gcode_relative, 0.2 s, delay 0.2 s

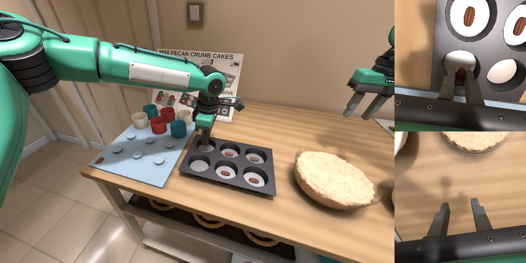R 521 -483 1013, 0 0 -100, 32 95 0, 36. L 550 -43 896, -1 1 -100, -95 32 1, 16. Base. Head -1 38. Camera 141 -5 1254, 79 -2 -62, -2 -100 0

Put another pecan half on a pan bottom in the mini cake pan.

T2 G91 G1 X0.2 Y-0.9 Z-3.8 A-0.2 B-0.2 C0.0 S14.6
